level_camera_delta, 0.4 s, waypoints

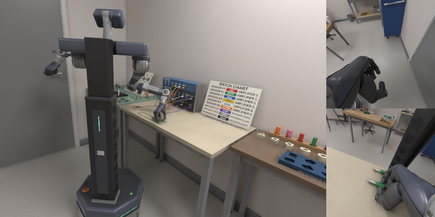R 22 496 1220, 27 91 -30, -75 0 -67, 0, tips 19 36 105, 18 59 107, 7 43 65, -10 41 58, -22 41 52. L -980 249 1552, -26 90 35, 53 -17 83, 11, tips 17 -28 107, 17 -66 107, 6 -43 74, -10 -41 66, -22 -39 59. Base. Camera 496, 2 30 95, 100 -6 0

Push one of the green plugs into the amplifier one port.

R499434518500493500500t500508496i502490495m500502497r500501498l500501498 L500500500t500500500i500500500m500500501r500500499l500501500 B500500500
